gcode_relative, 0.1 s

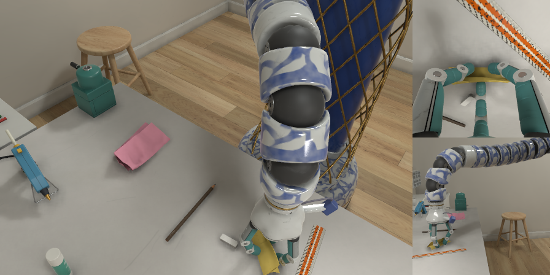R 799 258 15, 1 1 -100, 95 30 2, 28, tips 0 -21 146, 18 10 147, -21 12 147. Camera 1129 370 618, -56 -46 -69, -64 77 1

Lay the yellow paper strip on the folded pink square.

G91 G1 X0.2 Y-0.4 Z-0.8 A0.0 B0.0 C0.0 S18.9
M100 (thumb) 0.0 1.5 0.0
M100 (index) -1.1 -0.6 0.1
M100 (middle) 0.9 -0.5 0.1
